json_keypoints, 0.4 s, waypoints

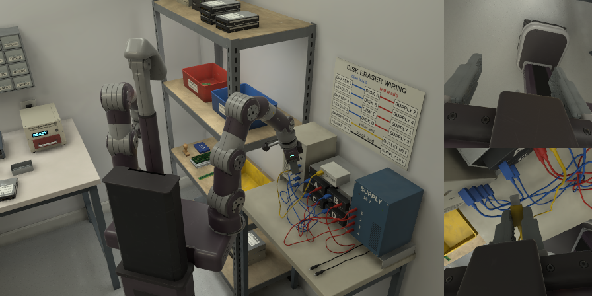R 388 -368 218, 19 -20 -96, -92 -38 -10, 15. L 323 258 241, 0 0 -100, 0 -100 0, 94. Base. Camera -995 -553 1138, 81 29 -51, 31 -95 -4
{"right": {"points": [365.5, -344.2, 333.6, 403.9, -361.4, 219.9, 371.9, -374.8, 216.4]}, "left": {"points": [322.7, 257.8, 361.1, 322.6, 200.9, 241.1, 322.6, 314.9, 241.1]}, "base": [0.0, 0.0, 0.000]}

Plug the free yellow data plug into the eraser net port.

{"right": {"points": [397.2, -347.5, 346.1, 431.2, -366.4, 232.2, 417.1, -380.6, 232.1]}, "left": {"points": [322.2, 258.1, 361.2, 322.1, 201.2, 241.1, 322.2, 315.2, 241.2]}, "base": [-0.3, 0.2, 0.000]}
